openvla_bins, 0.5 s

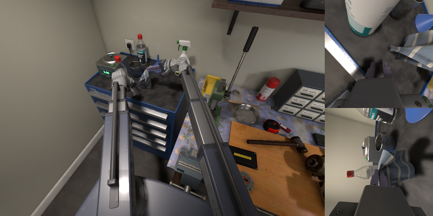R -87 -253 929, -84 -2 55, 38 70 60, 3. L -175 -111 954, 18 20 96, 73 -68 0, 20. Camera 758, 0 -64 -77

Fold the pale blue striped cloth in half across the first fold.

126 126 127 128 127 129 17 128 128 128 128 128 128 64
